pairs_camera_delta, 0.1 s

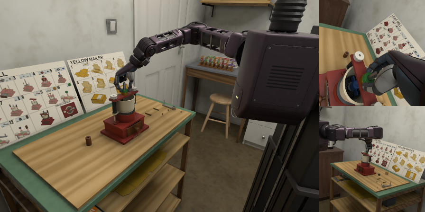R -153 -73 821, -5 92 39, -99 0 -12, 21, tips 12 20 105, 20 53 106, 5 54 105, -8 36 47, -18 35 43. Base. Camera 523, 5 -90 -43

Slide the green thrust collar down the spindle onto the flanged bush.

position x=+0 y=+0 z=+0 grip=+6 thumb thumb_x=+0 thumb_y=-4 thumb_z=+0 index index_x=+0 index_y=+4 index_z=+0 middle middle_x=+0 middle_y=+4 middle_z=+0 ring ring_x=-1 ring_y=+0 ring_z=-1 little little_x=+0 little_y=+0 little_z=+0 | base forward=+0 left=+0 turn_left=+0.0
